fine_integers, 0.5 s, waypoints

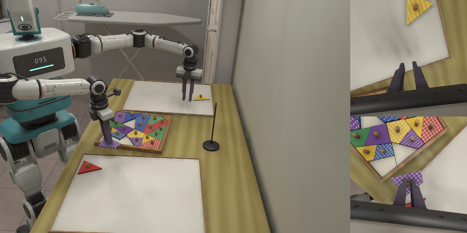R 436 104 80, 3 12 -99, 98 -18 1, 12. L 392 637 81, 1 -4 -100, 88 48 -1, 24. Base. Camera 1366 -478 832, -59 63 -51, 71 70 4
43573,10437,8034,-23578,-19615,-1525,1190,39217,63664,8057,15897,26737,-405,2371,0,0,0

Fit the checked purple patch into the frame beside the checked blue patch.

36086,15021,7105,-23737,-19371,-1445,0,36042,77802,6938,22433,23851,2233,2371,-1,2,-2
